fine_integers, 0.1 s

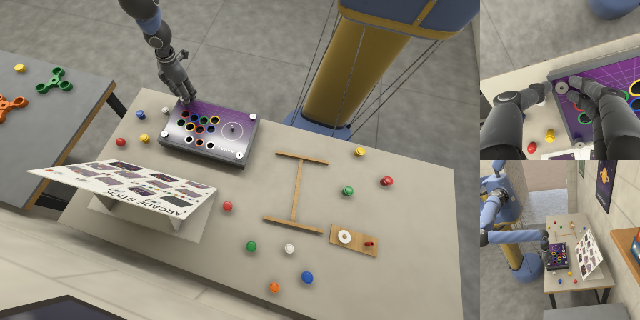R 543 -626 84, -1 -1 -100, 25 97 -1, 28, tips 0 -26 176, 15 25 178, -15 25 179. Base. Camera 971 -183 765, -36 -17 -92, -40 92 -1
54279,-62625,8391,-3876,-31106,94,2816,0,-2590,17638,1517,2486,17783,-1517,2466,17860,0,0,0

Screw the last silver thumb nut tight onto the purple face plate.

54326,-62676,8333,-3872,-31114,91,2596,0,-2396,17634,1517,2281,17786,-1517,2222,17812,4,3,3
